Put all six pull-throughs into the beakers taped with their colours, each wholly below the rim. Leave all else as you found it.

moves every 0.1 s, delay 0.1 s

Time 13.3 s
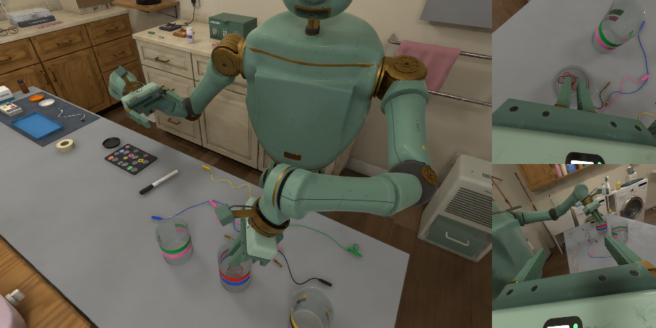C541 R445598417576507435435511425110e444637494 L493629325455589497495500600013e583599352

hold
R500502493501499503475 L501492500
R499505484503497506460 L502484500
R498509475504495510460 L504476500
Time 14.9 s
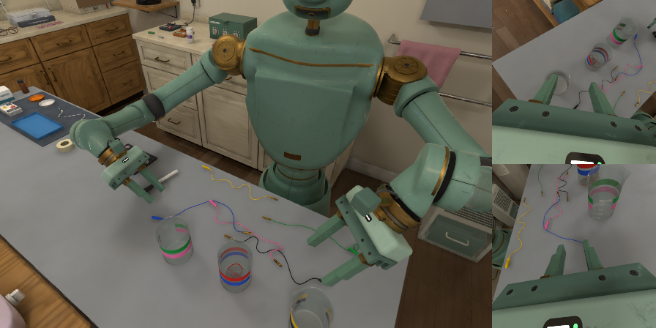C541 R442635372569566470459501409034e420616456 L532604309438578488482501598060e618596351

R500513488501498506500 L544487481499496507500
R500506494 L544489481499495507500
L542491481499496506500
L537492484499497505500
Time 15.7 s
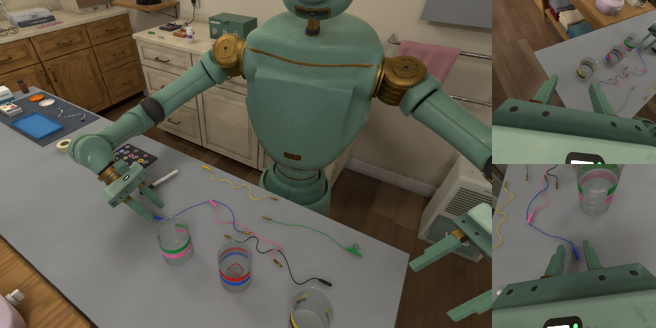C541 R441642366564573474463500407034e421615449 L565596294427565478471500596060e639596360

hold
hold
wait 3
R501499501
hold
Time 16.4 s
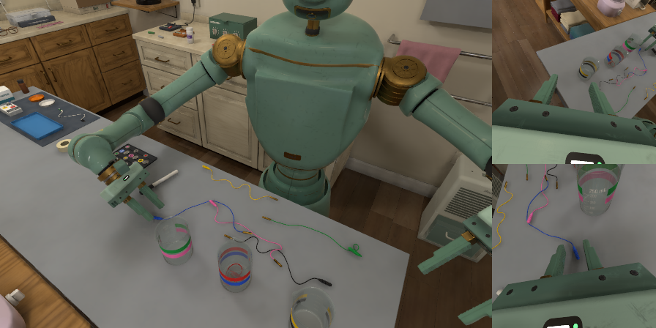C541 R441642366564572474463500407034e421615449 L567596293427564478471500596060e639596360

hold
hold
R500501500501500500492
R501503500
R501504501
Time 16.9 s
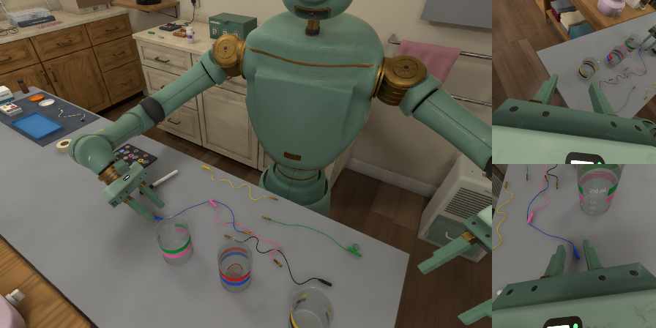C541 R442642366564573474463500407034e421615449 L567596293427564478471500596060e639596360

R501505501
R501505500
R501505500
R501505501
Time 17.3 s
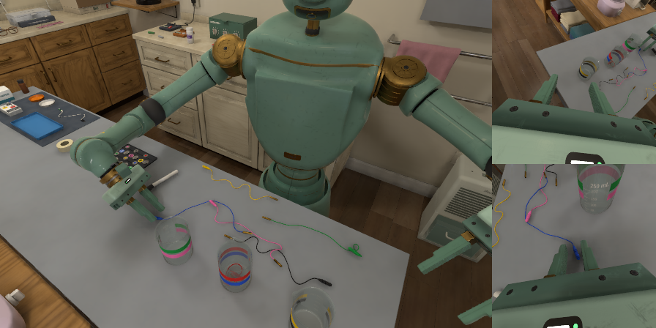C541 R442644366564573475463501407026e422616449 L567596294427564478471500596060e639596360

R500505501
R500504500
R500505500
R500505500
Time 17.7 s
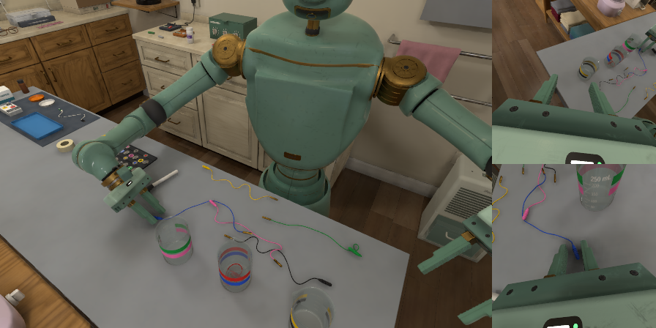C541 R442647366564573475463500407026e422616450 L567596293427564478471500596060e639596360

R500499501
hold
hold
hold
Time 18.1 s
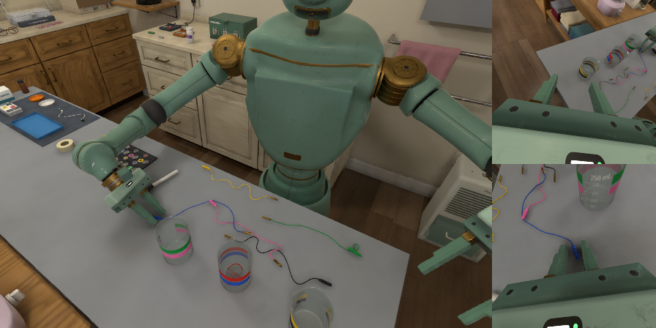C541 R442647366564573475463500407026e422616450 L567596293427564478471500596060e639596360

hold
R500500500
R500500500500500500474
hold
hold
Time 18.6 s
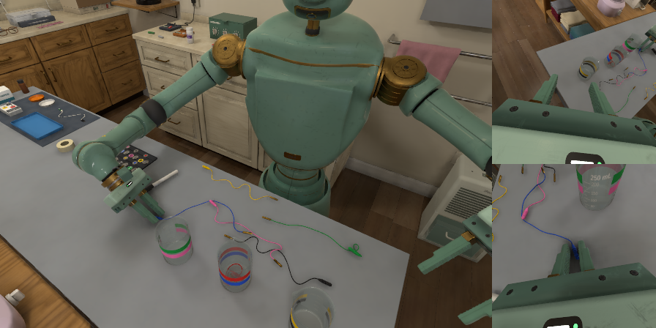C541 R442647366564573475463500407006e422616450 L567596293427564478471500596060e639596360

hold
hold
hold
hold
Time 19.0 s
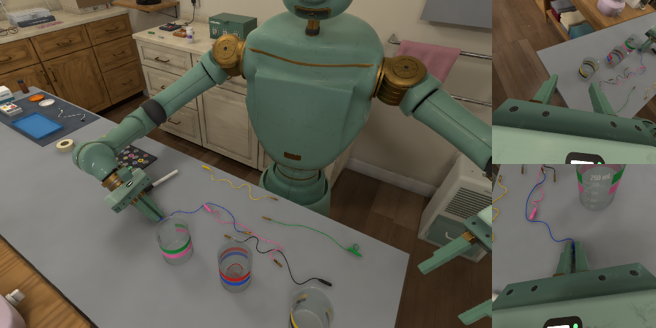C541 R442647366564573475463501407007e422616450 L567596293427564478471500596060e639596360

hold
R501493501
R502485500
R506474499
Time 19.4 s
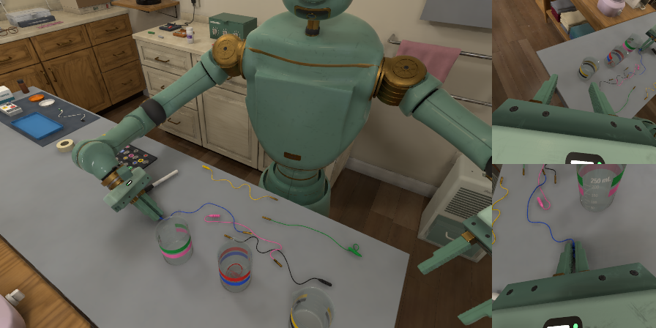C541 R442645366564573475462501407007e422616450 L567596293427564478471500596060e639596360

R512466498500501500500
R522463497
R531463495500501500500
R534462494500502500500e505499485
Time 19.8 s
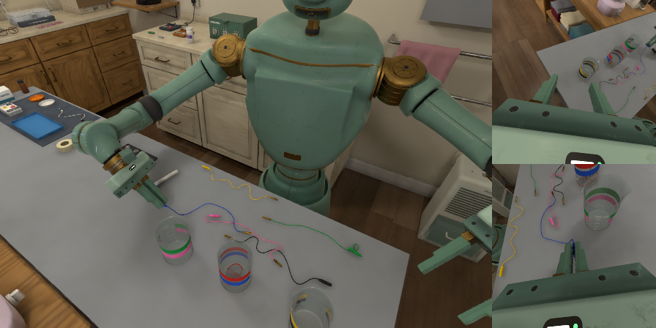C541 R450631365563573474461501408007e420613448 L567596294427564478471500596060e639596360

R535462495500503499500
R535463495499504499500
R535463494499504499500
R534463494500504499500
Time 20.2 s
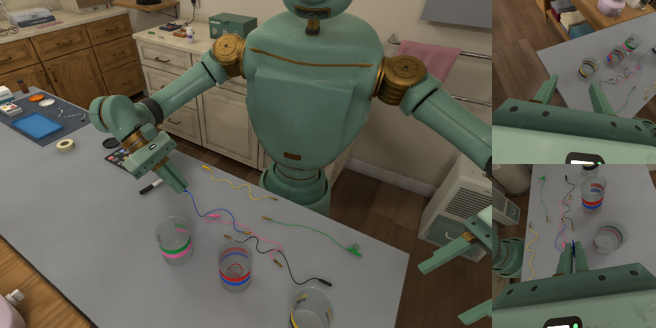C541 R465614362562573470456500410007e423611441 L567596293427564478471500596060e639595360

R534463495501505499500
R535463495501505499500e512490471
R535463495501506499500
R535463495501507498500
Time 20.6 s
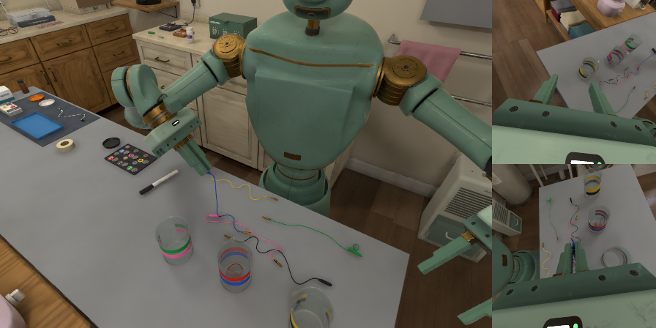C541 R480598359560573467450502414007e427607429 L567596293427564478471500596060e639596360

R534462495502507498500
R530462496502507497500
R524463497502508497500e515478476
R517463499503508497500e513477480
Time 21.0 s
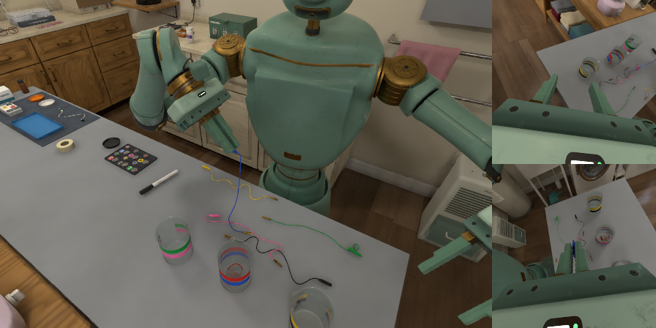C541 R494582357558572462440506420007e433598416 L567596293427564478471500596060e639595360

R511463499503508497500e510474484
R505462496502508498500e507471487
R501461493502507498500e507468489
R498461489502507497500
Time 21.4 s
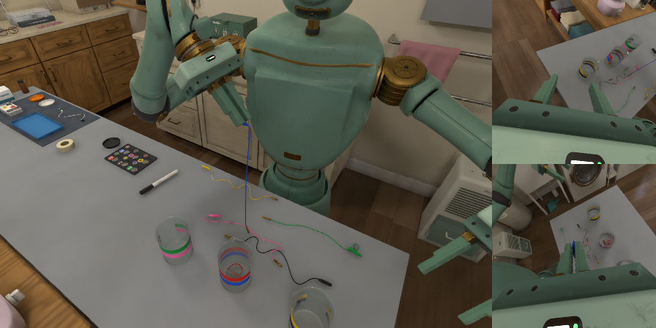C541 R498565356556572458431512429007e438586409 L567596293427564478471500596060e639596360

R498462487502508497500
R498464486502509497500
R497466484501508497500
R496469481501508497500
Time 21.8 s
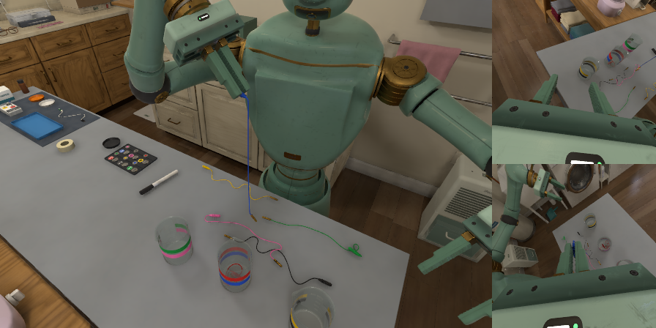C541 R497549349554571454424518438007e442571406 L567596293427564478471500596060e639596360

R496472480502508497500
R497477480502508497500
R497484480501508498500
R496491480501507498500
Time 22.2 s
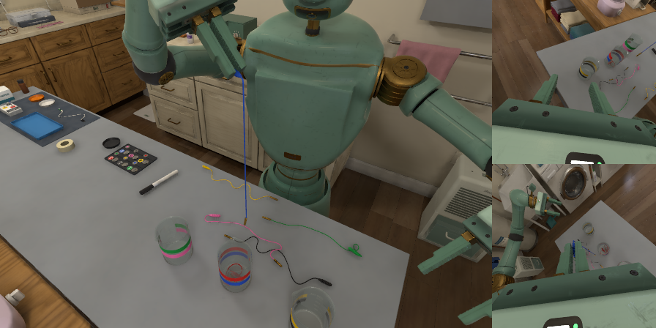C541 R495537340551570451418524448007e447558404 L567596293427564478471500596060e639596360

R496497482502507497500
R497500484502506497500
R497500485501505498500
R497500488500503499500
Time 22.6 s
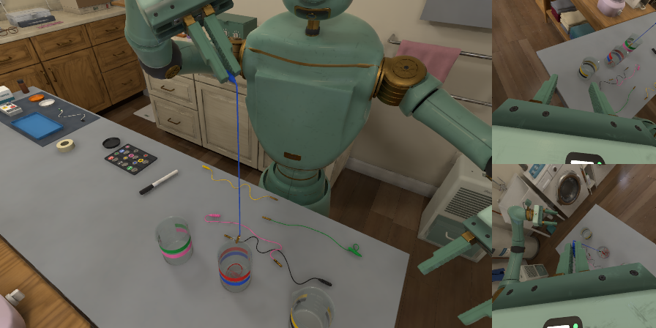C541 R494536332549570448414529457007e452554403 L567596293427564478471500596060e639596360

R498500490500502499500
R499499495
R500499499
hold
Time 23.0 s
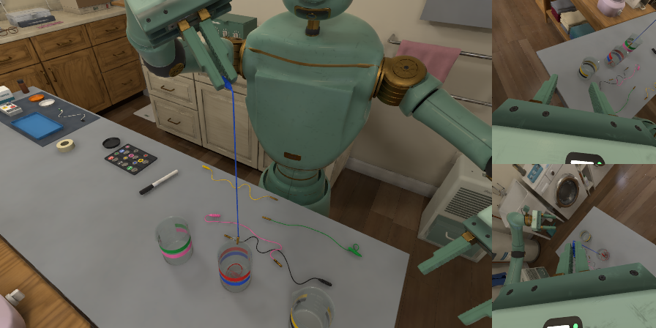C541 R493536328549570447414530459007e454553402 L567596293427564478471500596060e639596360

hold
hold
hold
hold
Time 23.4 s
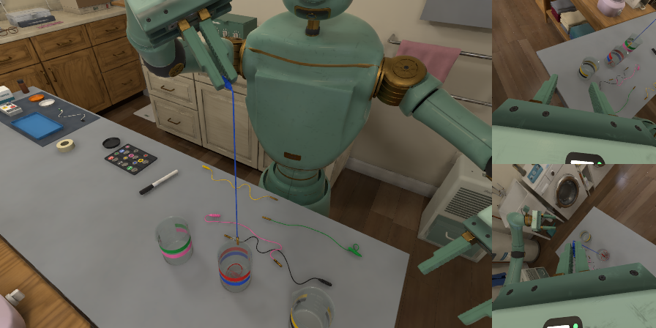C541 R493536328549569447414530459007e454553402 L567596293427564478471500596060e639596360

hold
R500510501500499501500
R500522501500498503500
R499530500500497504500
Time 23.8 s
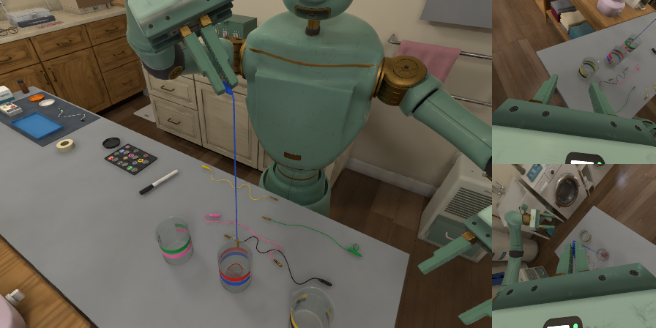C541 R493539328548570448414529459007e453554402 L567596294427564478471500596060e639596360

R499535500501496505500
R500542500501495506500
R500548500501495507500
R501552499501495508500
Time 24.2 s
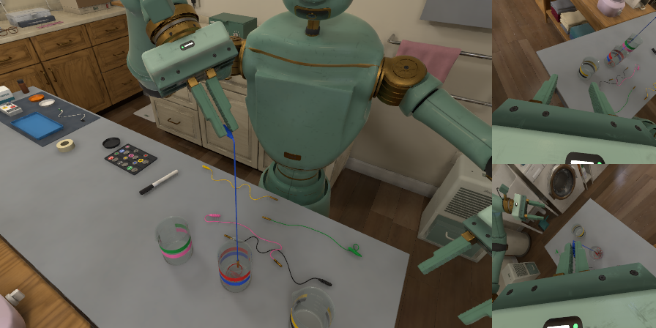C541 R493557328545574451414522453007e449565402 L567596293427564478471500596060e639596360

R502551498501494507500e496532501
R503551498501494507500e499531500
R504551498501494507500
R503551497501494507500
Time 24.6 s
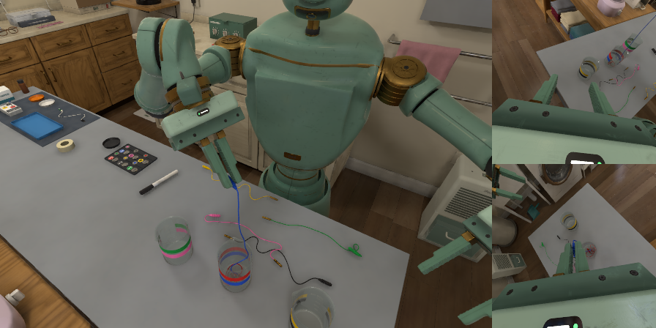C541 R494580327541580456417513446007e447579402 L567596293427564478471500596060e639596360

R503551498501494507500
R503551498501494507500
R503551498501494507500
R502549498501494506500
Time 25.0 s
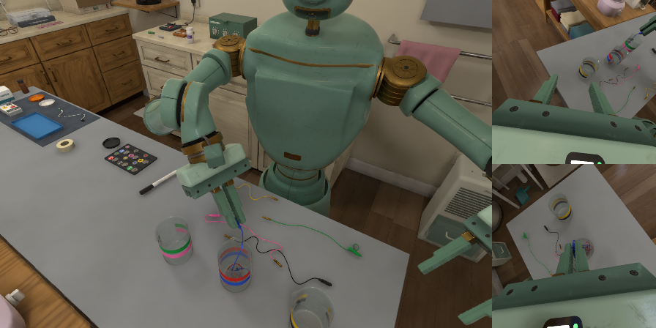C541 R495603326536585461422505438007e447590403 L567596293427564478471500596060e639596360

R501546499501494505500
R500539500501496504500
R500533501502498504500
R500524501
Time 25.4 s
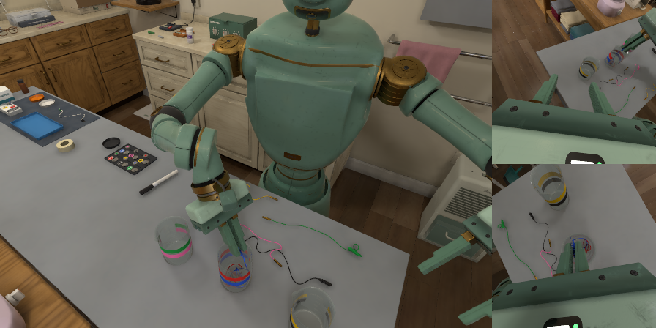C541 R496623325533588465426501432007e448598405 L567596293427564478471500596060e639596360

R500517501501500501510
R499508500500500501506
hold
hold
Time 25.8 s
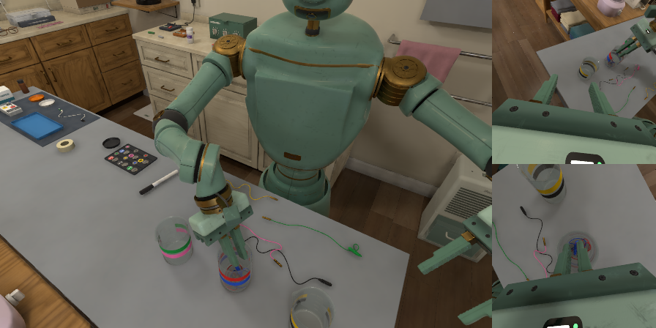C541 R496629325531589466427500432013e449601405 L567596293427564478471500596060e639596360

hold
hold
hold
hold
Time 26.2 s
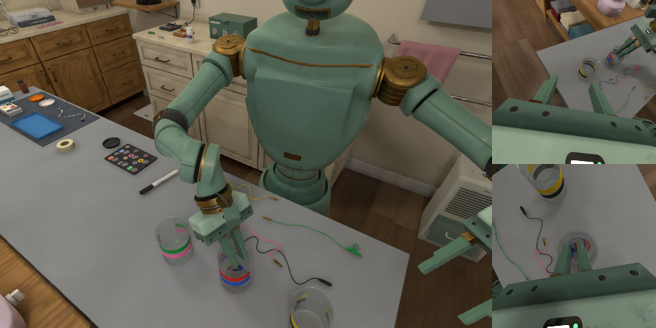C541 R496629325531589466427500432013e449601405 L567596293427564478471500596060e639596360

hold
hold
hold
hold
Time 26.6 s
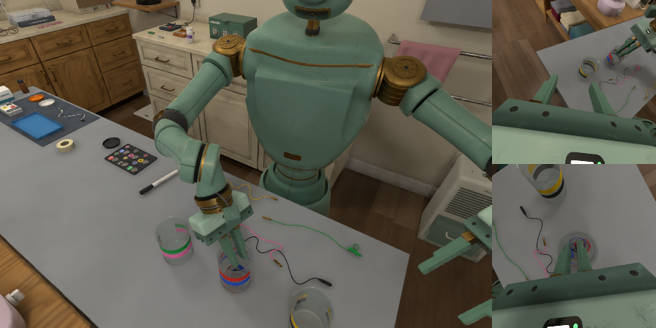C541 R496629325531589466427500432013e449601405 L567596293427564478471500596060e639596360

R500492502
R499484502
R498475502
R500471503
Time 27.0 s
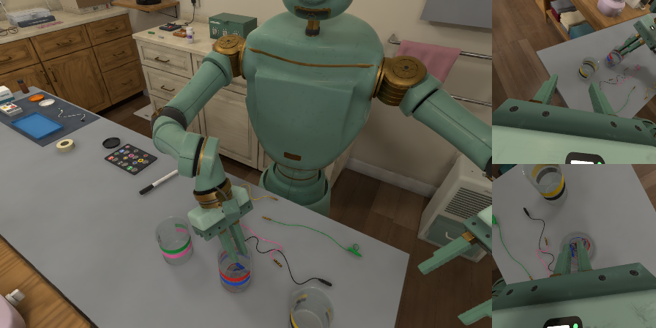C541 R495625325531589466427500432013e448599405 L567596293427564478471500596060e639596360

R508477505500498499500
R519487507499495497514
R534497509497493496500
R545505511496491495521
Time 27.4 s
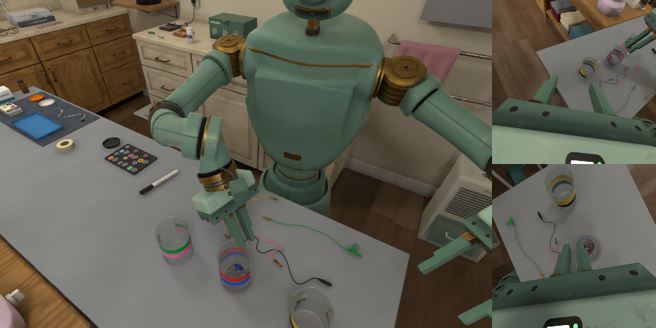C541 R501617328535588467430501429013e448594404 L567596293427564478471500596060e639596360

R549510511496490494500
R549514511496490494500e520524498
R550517512496490494500e523526500
R550519512496490494500e523525501
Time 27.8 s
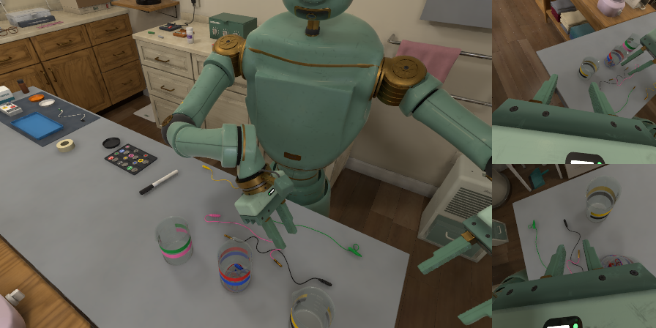C541 R523622333547582468442502419034e455603403 L567596293427564478471500596060e639596360

R549521512496490494500e524525502
R549524511496490494500
R549525511496491494500
R548524512496491494500
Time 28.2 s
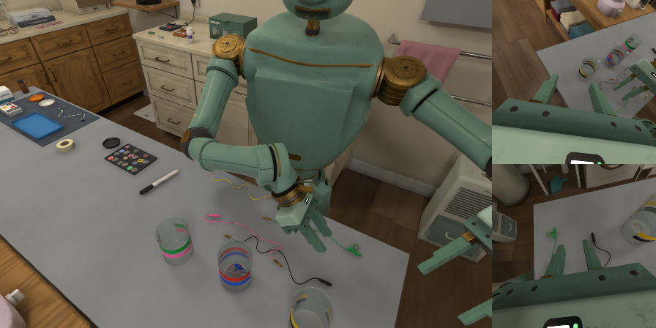C541 R545632338559576472455502411034e466613403 L567596293427564478471500596060e639596360

R542521510497492494500
R534518509498493496500
R524514506498495497500
R515509504498497498500
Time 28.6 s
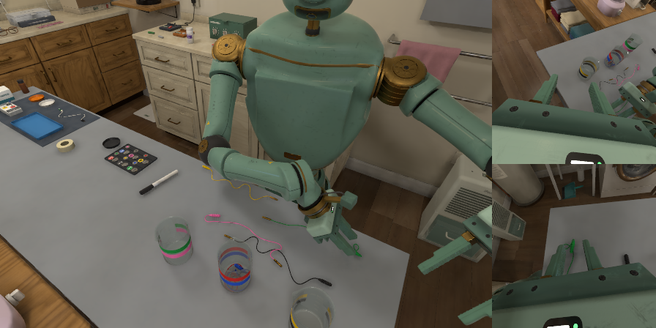C541 R562641342567570476466501406034e477621405 L567596293427564478471500596060e639596360

R507504502
hold
hold
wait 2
R498505502500500499496
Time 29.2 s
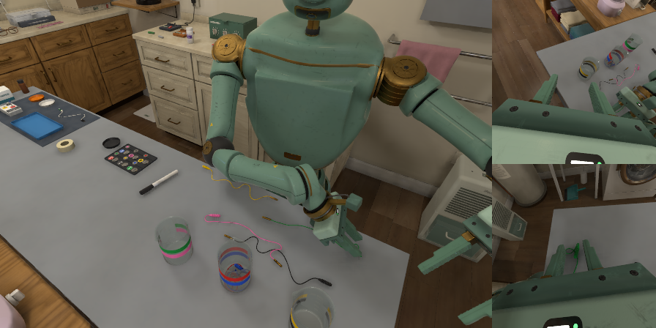C541 R565643343568569476467500406034e479622406 L567596293427564478471500596060e639596360

R496509503500500499492
R497509503
R498507502499499500496
R499505501
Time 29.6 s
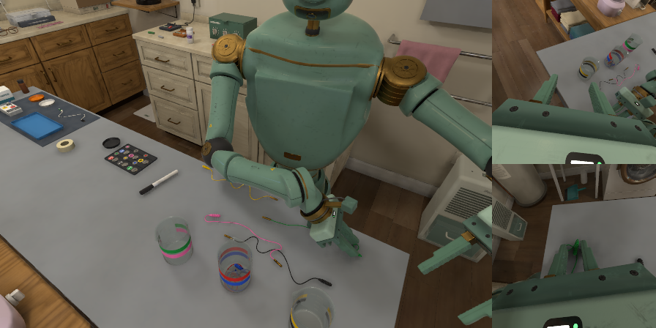C541 R564646344569568476467501406026e478624408 L567596293427564478471500596060e639596360

R500503500
hold
hold
R500501500500501501478
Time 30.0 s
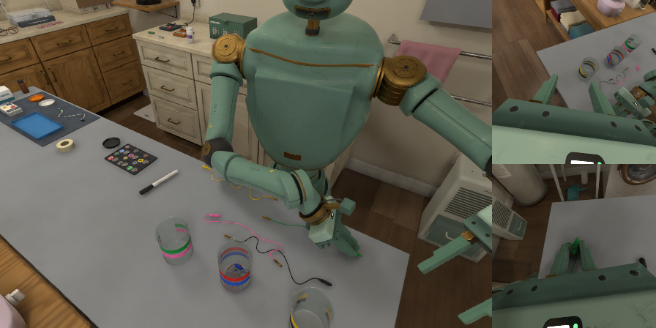C541 R564647344569568477468500405022e478625408 L567596294427564478471500596060e639596360

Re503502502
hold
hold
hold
